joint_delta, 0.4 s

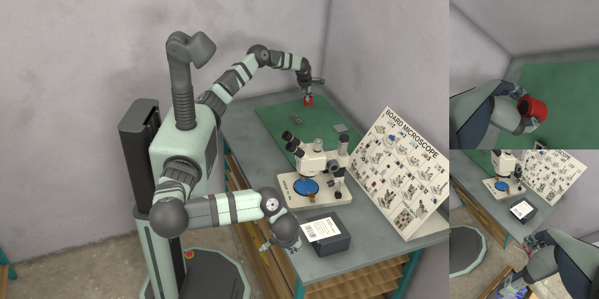R joints 162 56 27 106 63 -49 -75, 379 -305 254, -48 5 -88, 71 60 -36, 81, tips 13 -10 103, 18 89 104, 3 90 105, -11 90 102. L joints 132 55 -6 61 40 -18 7, 423 695 96, 9 -17 -98, -6 -98 16, 34, tips 13 -15 104, 21 -61 105, 5 -61 105, -8 -36 47. Torso joints 703. Base. Camera 426 -1034 1209, -18 75 -64, 98 21 -4

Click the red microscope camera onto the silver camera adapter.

R502502499502501500499500t500500500i500500500m500500500r500500500 L469421577511467454508485t503470490i498516496m500515495r500501501 B500500500
